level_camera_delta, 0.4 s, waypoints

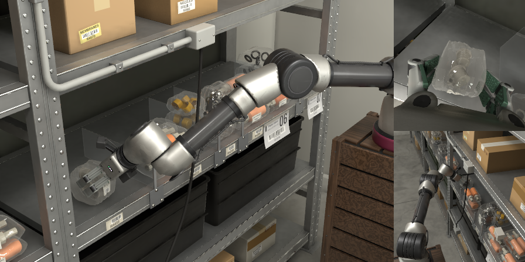R -276 839 1390, -62 67 39, 53 0 85, 91. Camera 1692, 0 45 89, 100 1 0

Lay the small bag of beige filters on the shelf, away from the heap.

R499499500500500500521
